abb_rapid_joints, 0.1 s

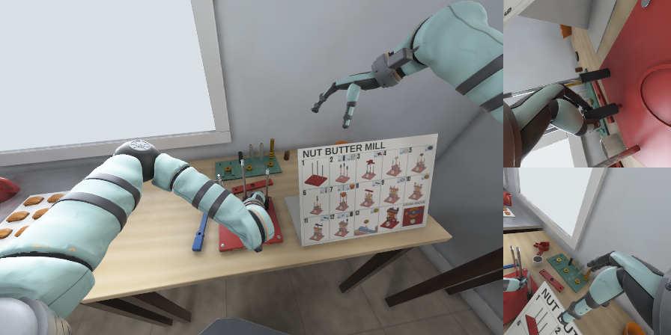R joints 97 49 -54 71 134 -86 35, 581 -67 1183, -24 31 -92, 74 67 3, 81, tips 13 -10 103, 18 89 104, 3 90 105. L joints 87 42 -97 124 69 -131 109, 471 136 918, 38 67 -64, -88 47 -3, 6, tips 14 -27 104, 15 -52 106, 5 -38 52. Torso joints 242. Base. Head 14 35. Camera 147 21 1374, 72 20 -67, 24 -97 -3
T_ROB_R: MoveAbsJ [96.7,49.4,-53.6,70.7,133.7,-85.7,34.5], vmax, fine, tool0;
T_ROB_R: g_MoveTo 80.6;
T_ROB_R: Set_thumb [12.7,-10.4,103.3];
T_ROB_R: Set_index [17.8,89.0,104.3];
T_ROB_R: Set_middle [3.4,89.7,105.3];
T_ROB_L: MoveAbsJ [86.9,41.8,-96.9,124.2,68.9,-130.9,109.4], vmax, fine, tool0;
T_ROB_L: g_MoveTo 5.8;
T_ROB_L: Set_thumb [14.3,-26.6,104.1];
T_ROB_L: Set_index [14.7,-51.9,105.6];
T_ROB_L: Set_middle [5.3,-38.1,52.3];
Set_torso [242.2];
Set_base [0.0,0.0,0.0];
Set_head [14.1,34.8];

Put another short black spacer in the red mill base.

T_ROB_R: Set_thumb [12.6,-10.3,103.3];
T_ROB_R: Set_middle [3.4,89.6,105.3];
T_ROB_L: MoveAbsJ [85.7,41.1,-97.6,123.2,67.0,-130.2,109.4], vmax, fine, tool0;
T_ROB_L: g_MoveTo 0.0;
T_ROB_L: Set_thumb [16.2,-43.6,98.1];
T_ROB_L: Set_index [16.3,-33.6,98.5];
T_ROB_L: Set_middle [5.3,-38.1,52.2];
Set_head [14.1,34.9];
